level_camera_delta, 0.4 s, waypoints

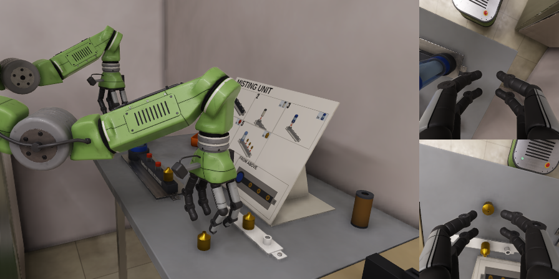R 14 356 610, 0 100 1, -67 0 74, 41, tips 19 -29 147, 18 28 146, -18 28 147, -18 -29 147. L -332 288 1184, 0 100 0, -76 0 65, 25, tips 19 20 146, 18 -21 147, -18 -20 147, -18 20 146. Base. Camera 418, 1 30 95, 100 -4 0

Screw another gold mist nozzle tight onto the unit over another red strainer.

R503529500500500500501t500500500i500501500m500501500r500501500 L500500500500500500501t500500500i500501500m500500500r500499500 B500500500
